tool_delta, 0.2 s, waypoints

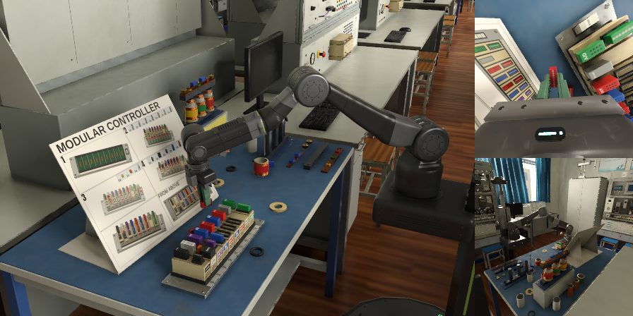R -110 806 1460, 11 99 8, 61 0 -79, 13. Base. Camera 886, 0 41 91, 100 1 0

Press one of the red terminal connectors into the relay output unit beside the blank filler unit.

R510527435509500437487 B500500500
